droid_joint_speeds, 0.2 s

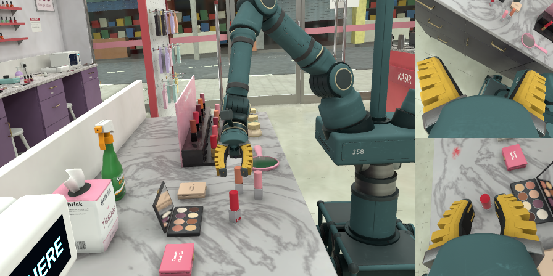R joints 61 23 16 116 116 24 16, 505 -520 117, 82 -6 -57, -7 -100 0, 33. L joints -20 2 -3 121 34 43 106, 431 11 349, 18 -73 -66, -94 -33 11, 87. Torso joints 108. Camera 1329 -518 454, -95 -7 -29, -5 100 -7

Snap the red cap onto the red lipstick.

[0.27, -0.61, 0.10, 0.30, -0.81, 0.07, 0.89, 0.16, 0.00, -0.02, 0.00, 0.01, 0.00, 0.00, 0.00, 0.00, 0.000]
